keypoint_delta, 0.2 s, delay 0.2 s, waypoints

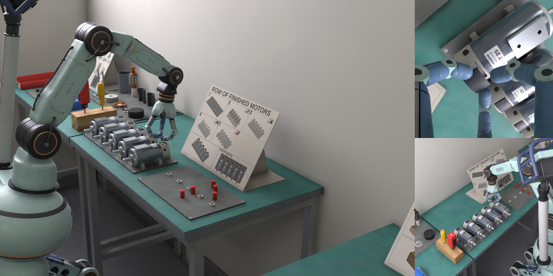R -180 826 2118, -18 98 -10, -86 -10 51, 29, tips 0 -24 133, 15 9 130, -21 14 133. Base. Camera 1722, 0 36 93, 100 0 0

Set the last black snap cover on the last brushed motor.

R500520500488498507512502493t500504498i501501500m503493497 B500500500
